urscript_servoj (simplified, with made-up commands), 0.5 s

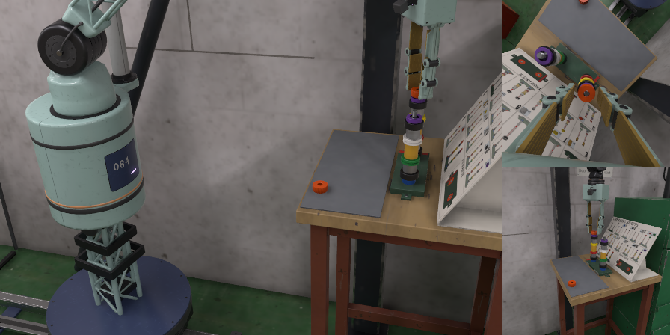R joints -19 43 77 0 60 154, 884 295 1082, 0 0 -100, -71 70 0, 51. Torso joints 144. Base. Camera 1267 -1086 1653, -47 73 -49, 86 51 -5
servoj([-0.3330, 0.7479, 1.3496, -0.0021, 1.0475, 2.6827])
rq_move(181)
set_torso([0.144])
set_base([0.000, 0.000, 0.0000])

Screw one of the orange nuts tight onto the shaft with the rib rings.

servoj([-0.3335, 0.7456, 1.3524, -0.0041, 1.0438, 1.8843])
